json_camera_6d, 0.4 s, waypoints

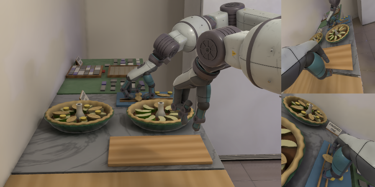R -10 23 1546, 0 95 31, -100 0 2, 24, tips 24 27 133, 25 89 135, 9 54 92. L 132 73 977, 0 95 31, 54 26 -80, 14, tips 21 -34 153, 23 -83 155, 8 -54 93. Camera 513, 0 -95 -30
{"right": {"position": [-0.010, 0.023, 1.546], "rotation": [-0.015, 0.314, -0.949, -1.000, -0.001, 0.016], "gripper": 0.024, "thumb": [0.024, 0.027, 0.133], "index": [0.025, 0.089, 0.135], "middle": [0.009, 0.054, 0.092]}, "left": {"position": [0.132, 0.073, 0.977], "rotation": [0.839, -0.168, 0.517, 0.544, 0.256, -0.799], "gripper": 0.014, "thumb": [0.021, -0.034, 0.153], "index": [0.023, -0.083, 0.155], "middle": [0.008, -0.054, 0.093]}}

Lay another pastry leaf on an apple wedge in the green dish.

{"right": {"position": [-0.009, 0.022, 1.546], "rotation": [-0.015, 0.314, -0.949, -1.000, -0.001, 0.016], "gripper": 0.016, "thumb": [0.024, 0.033, 0.133], "index": [0.026, 0.082, 0.135], "middle": [0.009, 0.054, 0.092]}, "left": {"position": [0.132, 0.073, 0.977], "rotation": [0.839, -0.169, 0.517, 0.544, 0.256, -0.799], "gripper": 0.014, "thumb": [0.021, -0.034, 0.153], "index": [0.023, -0.083, 0.155], "middle": [0.008, -0.054, 0.093]}}
